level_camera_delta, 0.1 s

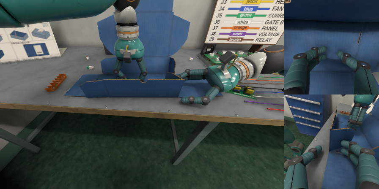R 127 198 236, -91 41 -6, -15 -20 97, 49, tips 0 -34 145, 12 32 146, -12 33 146. L -40 205 310, -1 100 1, -100 -1 2, 27, tips 0 23 144, 12 -21 145, -12 -21 145. Base. Head 0 42. Camera 1023, 0 67 74, 100 0 0

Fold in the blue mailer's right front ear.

R488500500501500501483t500512498i500491499m500491499 L499511499499500500507t500503502i500496501m500496501 B500500500 E500500
